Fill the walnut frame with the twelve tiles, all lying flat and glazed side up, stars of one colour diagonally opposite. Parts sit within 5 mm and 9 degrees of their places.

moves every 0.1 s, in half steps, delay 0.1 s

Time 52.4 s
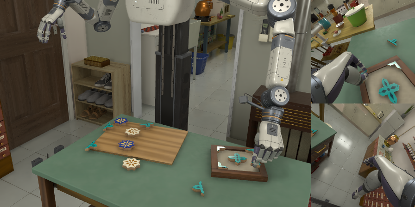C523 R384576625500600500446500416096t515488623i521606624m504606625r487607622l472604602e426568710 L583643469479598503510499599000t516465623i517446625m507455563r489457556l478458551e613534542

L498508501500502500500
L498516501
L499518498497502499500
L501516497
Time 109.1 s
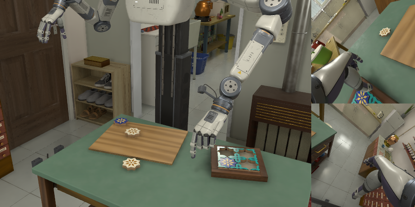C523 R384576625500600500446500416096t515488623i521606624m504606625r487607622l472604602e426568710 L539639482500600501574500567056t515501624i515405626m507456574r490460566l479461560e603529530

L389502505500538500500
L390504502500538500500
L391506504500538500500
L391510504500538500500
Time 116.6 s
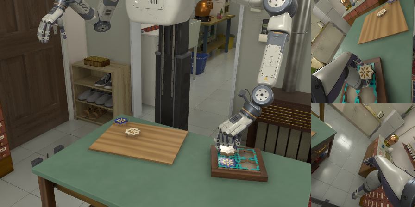C523 R384576625500600500446500416096t515488623i521606624m504606625r487607622l472604602e426568710 L566647497500600500597500526030t515484624i515423625m507455563r490457556l478458551e608527534

Lt500504500i501496500
Lt500505500i500495500m500501503r500501502l500501501
Lm500500506r500502504l501503503
Lt500502500m500500506r500501503l500501504
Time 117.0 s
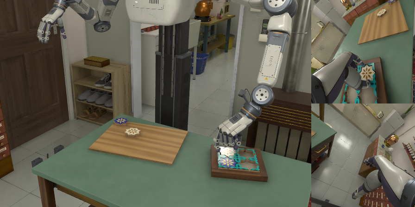C523 R384576625500600500446500416096t515488623i521606624m504606625r487607622l472604602e426568710 L566646497500600500597500526036t515488624i516419625m507456564r490457557l478458551e608527534

Lm500500506r500501506l501501503
Lm500501505l500499504
Lm500501504r500501505l501501504
Lr500500502l501501504
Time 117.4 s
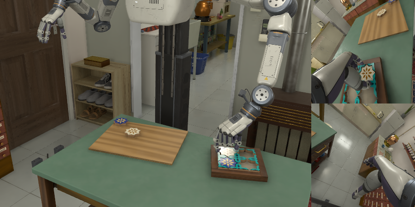C523 R384576625500600500446500416096t515488623i521606624m504606625r487607622l472604602e426568710 L566646497500600500597500526039t515490624i515417625m507456572r490459563l478460556e608527534

Lr500500502
hold
L498492501t500511500i500488500
L493476504
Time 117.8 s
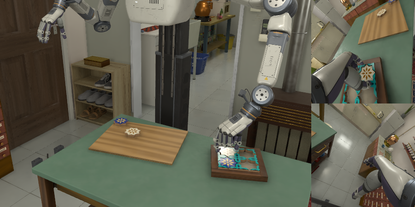C523 R384576625500600500446500416096t515488623i521606624m504606625r487607622l472604602e426568710 L566646498500600500597500526039t515491624i515416625m507457574r490460566l479461559e608527534

L479468515
L456472531502498499500
L433480544
L416484554500498500500
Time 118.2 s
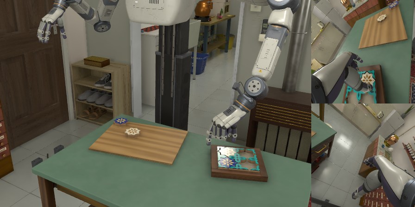C523 R384576625500600500446500416096t515488623i521606624m504606625r487607622l472604602e426568710 L559641502501600501596499526055t515501624i515405625m507457574r490460566l479461560e610523535

L407488560
L407490562500498500500
L407494562
L407496562501498502500
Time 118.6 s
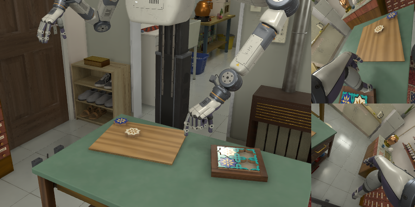C523 R384576625500600500446500416096t515488623i521606624m504606625r487607622l472604602e426568710 L540638515501600500596499528055t515501624i515405625m507457574r490460566l479461560e609523534

L407498560
L407500560500498500500
L406500561500498500500
L407500562498498501500
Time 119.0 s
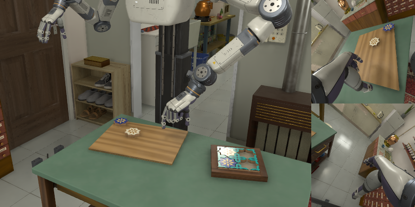C523 R384576625500600500446500416096t515488623i521606624m504606625r487607622l472604602e426568710 L517638530501600501596499529055t515501624i515405625m507457574r490460566l479461560e601534530

L407502562498498501500
L407504562500496500500
L406504561
L406506561
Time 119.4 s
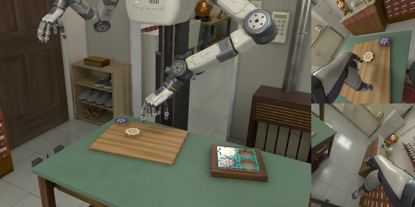C523 R384576625500600500446500416096t515488623i521606624m504606625r487607622l472604602e426568710 L496639543501600501595499532055t515501624i515405625m507457574r490460566l479461560e587548527

L406508561500498500500e414564495
L407510562e409562503
L413512556498498501500e413556510
L420514554e417552517
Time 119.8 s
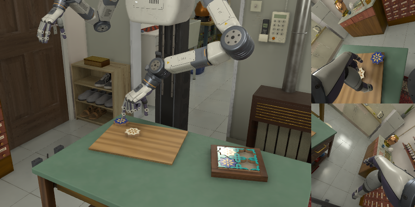C523 R384576625500600500446500416096t515488623i521606624m504606625r487607622l472604602e426568710 L478640555501600501595499533055t515501624i515405625m507457574r490460566l479461560e573559527

L437516542500498500500e434542518
L453520530e453532519
L473516518e472518512
hold
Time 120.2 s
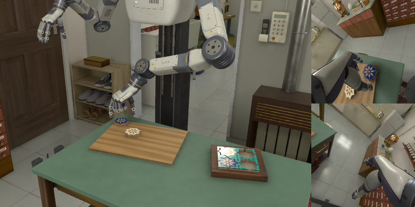C523 R384576625500600500446500416096t515488623i521606624m504606625r487607622l472604602e426568710 L466644563501600501594499534055t515501624i515405625m507457574r490460566l479461560e558568530

hold
hold
L500500500
hold
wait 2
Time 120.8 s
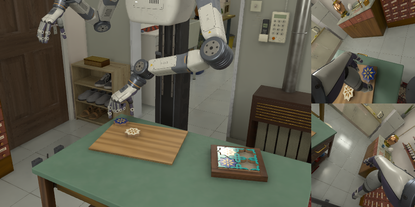C523 R384576625500600500446500416096t515488623i521606624m504606625r487607622l472604602e426568710 L465645563500600500594499534055t515501624i515405625m507457574r490460566l479461560e556569531

L500516500t500487500i500512500
L500532500
L500532500498500501500t500488500i500511500
L500522500t500489500i500511500
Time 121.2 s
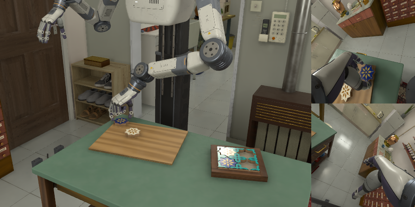C523 R384576625500600500446500416096t515488623i521606624m504606625r487607622l472604602e426568710 L465649563501600500594499534039t515490624i515416625m507457574r490460566l479461560e556570532

L500512500t500498500i500503500
Lt500494499i500508499m500500499r500500498l500499499
Lt501488498i501513498m500500497r500500497l501500497
Lt501484498i501515498l501500497
Lm500500497r500500497l501500497
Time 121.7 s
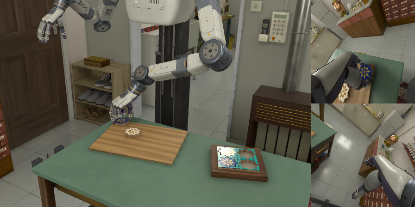C523 R384576625500600500446500416096t515488623i521606624m504606625r487607622l472604602e426568710 L465651563500600500594500534030t515485624i515422625m507457572r490460565l479461558e556572534

Lt501482497i502518497m500500497r500500497
Lm500500497l500500498
Lm500500497r500500497l500500498
hold
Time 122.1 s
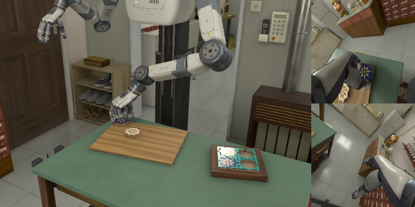C523 R384576625500600500446500416096t515488623i521606624m504606625r487607622l472604602e426568710 L465651563500600500594500534029t515484624i515423625m507457568r490460561l479461555e556572534

Lm500500497r500499497l500499498
hold
hold
L500484500m500499498r500499498l500499499
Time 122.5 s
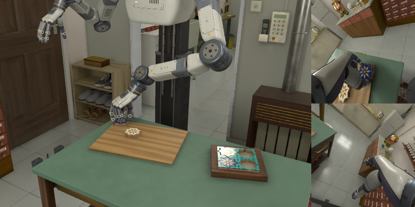C523 R384576625500600500446500416096t515488623i521606624m504606625r487607622l472604602e426568710 L465651563500600500594500534029t515484624i515423625m507457565r490459558l479460553e556572534

L503466498
L520458486e522472478
L543462475m500499499r499499499l500499499e544462472
L569470459e569454475
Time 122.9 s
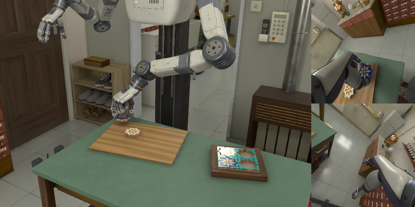C523 R384576625500600500446500416096t515488623i521606624m504606625r487607622l472604602e426568710 L468644561500600499594500534029t515484624i515423625m507456563r490458556l478459552e559569531

L585480452502502499500e587446481
L591486446e592440487
L594490447500504500500e590438495
L592492448e585438503
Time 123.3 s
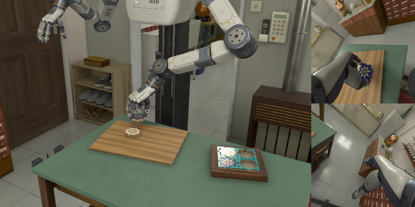C523 R384576625500600500446500416096t515488623i521606624m504606625r487607622l472604602e426568710 L487640551500600500595500533030t515484624i515423625m507455563r489458556l478458551e576558527

L593494445500502500500e581436508
L593496445
L593496445500502500500
L591498446
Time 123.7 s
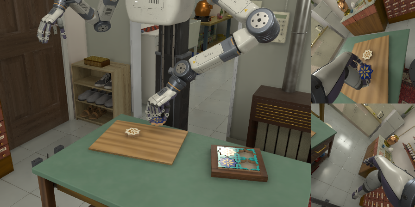C523 R384576625500600500446500416096t515488623i521606624m504606625r487607622l472604602e426568710 L507639539500600500595500531030t515484624i515423625m507455563r489458556l478458551e594544529

L593498445500502500500
L594500447
L594500447502502499500
L591502446502502499500
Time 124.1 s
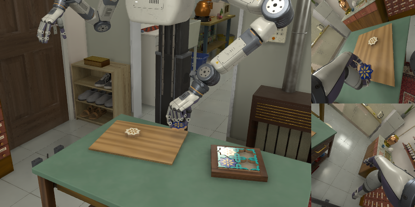C523 R384576625500600500446500416096t515488623i521606624m504606625r487607622l472604602e426568710 L530639526500600500596500529030t515484624i515423625m507455563r489458556l478458551e609530535

L590502444500502500500
L592504448500502500500
L592504448500502500500
L594504447
